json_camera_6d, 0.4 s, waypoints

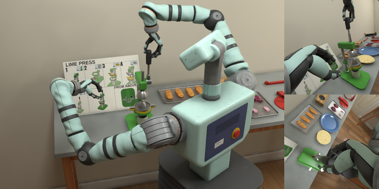R 34 -194 1554, -47 74 49, 88 39 25, 25, tips 11 20 104, 18 57 106, 3 59 105. L -194 -5 1484, 62 56 55, -19 79 -59, 27, tips 12 -19 104, 18 -59 105, 4 -59 105. Base. Camera 1103, 0 -84 -54
{"right": {"position": [0.034, -0.194, 1.554], "rotation": [0.009, -0.549, 0.836, 0.885, 0.394, 0.249], "gripper": 0.025, "thumb": [0.011, 0.020, 0.104], "index": [0.018, 0.057, 0.106], "middle": [0.003, 0.059, 0.105]}, "left": {"position": [-0.194, -0.005, 1.484], "rotation": [0.762, -0.261, -0.592, -0.189, 0.785, -0.590], "gripper": 0.027, "thumb": [0.012, -0.019, 0.104], "index": [0.018, -0.059, 0.105], "middle": [0.004, -0.059, 0.105]}, "base": [0.000, 0.000, 0.000]}

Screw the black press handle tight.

{"right": {"position": [0.033, -0.194, 1.553], "rotation": [0.823, -0.309, 0.476, 0.501, 0.789, -0.355], "gripper": 0.010, "thumb": [0.015, 0.034, 0.101], "index": [0.018, 0.048, 0.103], "middle": [0.004, 0.053, 0.103]}, "left": {"position": [-0.194, -0.005, 1.484], "rotation": [0.768, -0.262, -0.585, -0.183, 0.785, -0.592], "gripper": 0.027, "thumb": [0.012, -0.019, 0.104], "index": [0.018, -0.059, 0.105], "middle": [0.004, -0.059, 0.105]}, "base": [0.000, 0.001, 0.000]}
